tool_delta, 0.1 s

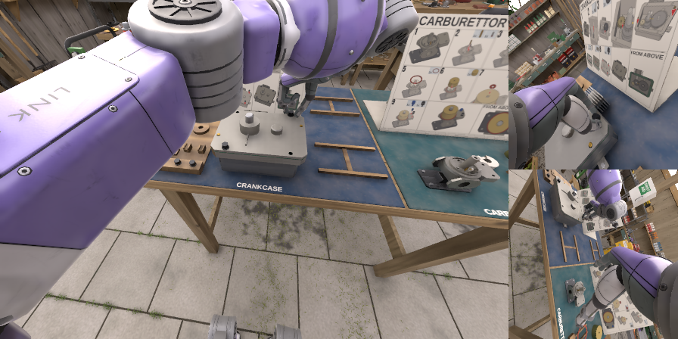R 413 110 109, 36 91 23, -54 0 84, 96, tips 15 -12 123, 21 106 124, 4 106 125, -13 107 122. L 98 248 402, -5 100 2, 90 5 -44, 6, tips 15 -31 125, 16 -61 126, 7 -43 74, -10 -40 66. Base. Camera 352, 0 77 63, 100 0 0

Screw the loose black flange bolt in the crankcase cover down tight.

R500500500t500500500 L500500500500500502494t500495500i501503500m500500499r500500500 B500500500
